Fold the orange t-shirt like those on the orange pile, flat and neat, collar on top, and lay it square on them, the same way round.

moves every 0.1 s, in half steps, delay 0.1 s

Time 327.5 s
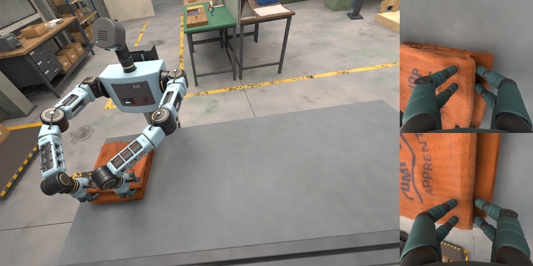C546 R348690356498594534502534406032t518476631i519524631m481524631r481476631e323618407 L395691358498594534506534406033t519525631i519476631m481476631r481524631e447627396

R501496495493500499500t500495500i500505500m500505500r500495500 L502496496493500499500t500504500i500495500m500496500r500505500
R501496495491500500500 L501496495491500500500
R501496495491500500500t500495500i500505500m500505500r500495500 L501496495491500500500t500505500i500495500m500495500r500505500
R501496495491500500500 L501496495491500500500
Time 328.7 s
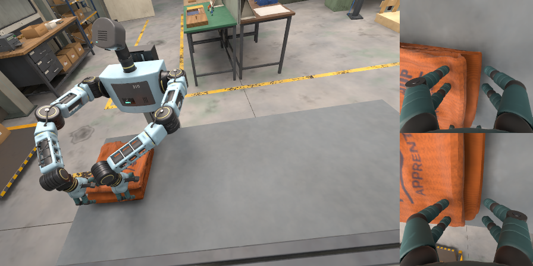C546 R349689352499598521502521402062t518461631i519539631m481539631r481461631e319615408 L395689354498598521506521402062t519539631i519461631m481461631r481539631e451625395

R501494495493500499500 L503494494493500499500i500497500
R501496497493500499500 L502496496495500499500
hold
hold
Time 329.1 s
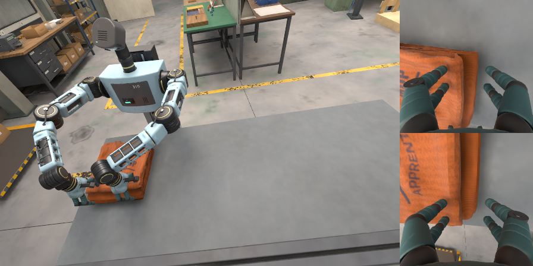C546 R349689350499598518502518402066t518459631i519541631m481541631r481459631e318615408 L395689353499598518506518402067t519542631i519459631m481458631r481542631e452624395

L502498503
hold
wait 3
R500504504 L501504502
R500510504 L500510500
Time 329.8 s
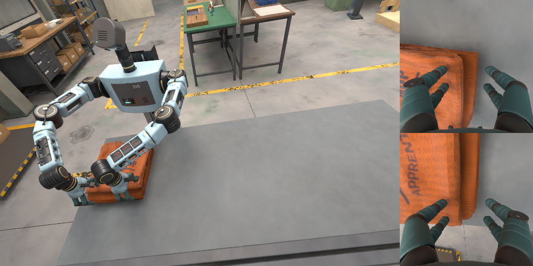C546 R349689350499599517502517402066t518459631i519541631m481541631r481458631e318614409 L395689353499598518506518402067t519542631i519459631m481458631r481542631e452624395

R499516503 L500516500
R500518500 L502518499
R500520500 L502520499
R502518499 L502518499
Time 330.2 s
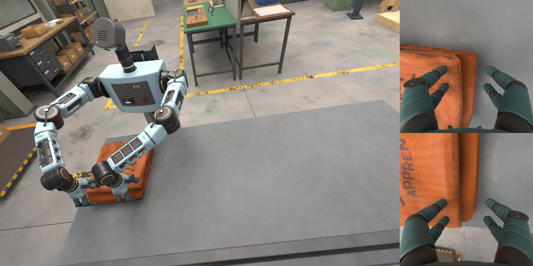C546 R349691350499598517502517402066t518459631i519541631m481541631r481458631e318616408 L395691352499598518506518402067t519542631i519459631m481458631r481542631e451625395

R502516499 L500518500498500501500
R502514499 L500514500
R503512501 L502512499
R500510500 L502510499
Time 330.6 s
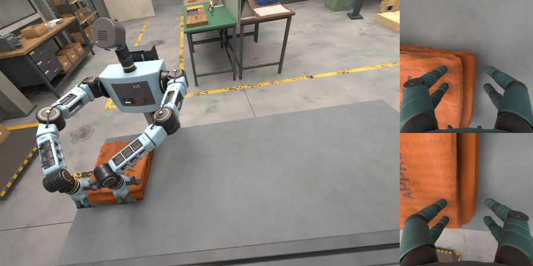C546 R349694350499598517502517402067t518458631i519541631m481541631r481458631e319618408 L395694352499598518506518402067t519542631i519458631m481458631r481542631e450627396

R502508499 L503508498
R501506497 L503506498
R501502495 L502504496m500501499
R501500495 L501502495
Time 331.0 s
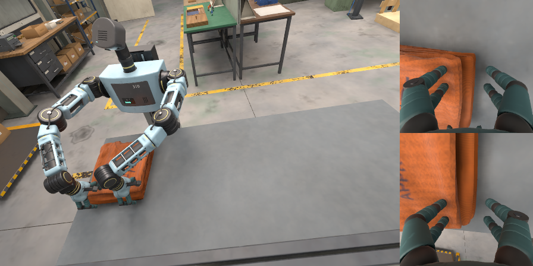C546 R349695349499598517502517402067t518458631i519541631m481541631r481458631e320619407 L395696351499598518506518402067t519542631i519458631m481457631r481542631e449628396

R501500493 L501500495
R501500495t501500500 L501498493
R501500493 L502498492m500502500
R501498493
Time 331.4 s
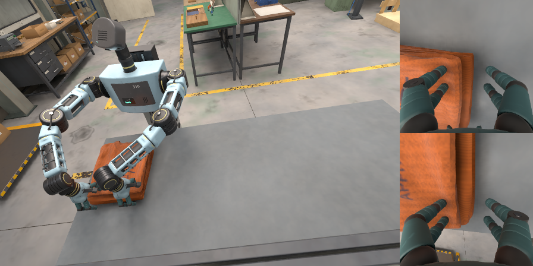C546 R349696348499598518502518402068t519457631i519541631m481541631r481458631e322620407 L395696350499598518506518402068t519542631i519458631m481457630r481542631e447628396

R501498495 L503500494m500502501
R502498496t500501500r500501500
R502500499
hold
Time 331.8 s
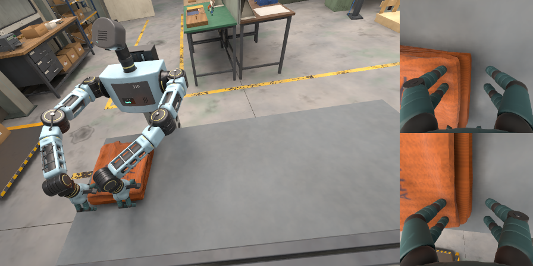C546 R349695347499598517502517402068t519458631i519541631m481541631r481458631e323621407 L395696348499598518506518402068t519542631i519458631m481458631r481542631e446628396

L501498502
Rt499501501 Lm500502500
Li500501500
Rt499502500r500502499
R501498502
hold
Rr500501500
Lm500501500
hold
Rt501500500
hold
Rt500499500r500500501
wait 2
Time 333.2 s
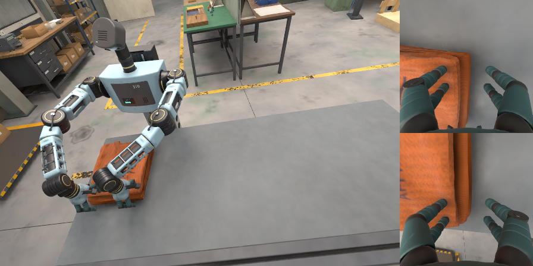C546 R349695346499598517502517402067t518458631i519541631m481541631r481458631e323621407 L395696348499598517506518402067t519542631i519459631m481459631r481542631e445628396

hold
Li500502500
hold
Lm500501500
Li500501500m500500499
Rt501500500r500502500 Lm500500499
Lm500499500
Lm500500501
hold
hold
Li500499500m500501500
Rt499501500 Li500499500
hold
Lm500501500
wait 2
R500500500 L502500499
R501500497r500501500 L502500496
R501498495r500501500 L501500495497500499500
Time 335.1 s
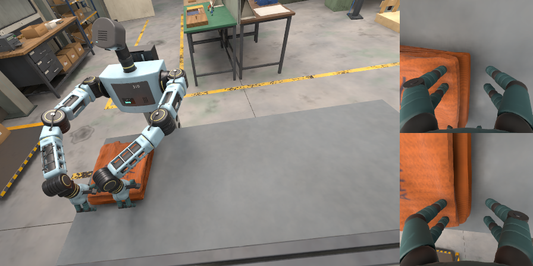C546 R349695346499598517502517402067t518458631i519541631m481541631r481458631e324621406 L395696348499598517506518402067t519542631i519458631m481458631r481542631e445628397

R501498495496500500500r500501499 L501498495
R502498496 L502496496495500499500
R502496496493500499500 L503496498493500499500i500501500m500502500
R502492499493500499500e498488501 L503492501493500499500e510498497
